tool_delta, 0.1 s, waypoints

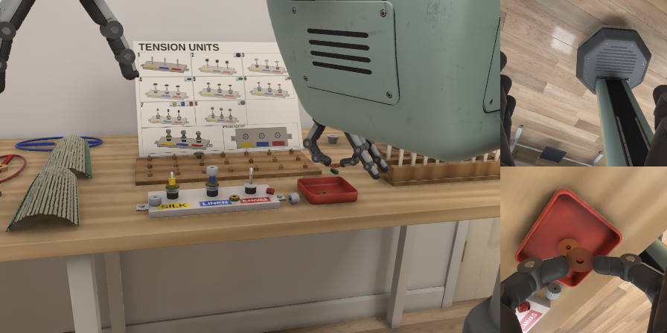R 179 294 834, 9 99 -8, 83 -12 -55, 18, tips 0 -21 130, 23 88 141, 0 15 130, -23 86 142. L -208 74 515, 0 100 0, 81 0 59, 126, tips 0 76 145, 23 -74 147, 0 -74 147, -23 -74 147. Base. Camera 356, 1 34 94, 100 -2 0

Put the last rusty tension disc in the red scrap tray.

R501497530500500500486t500503498i500504498m500495498r500505497 L500499500500500500500 B500500500
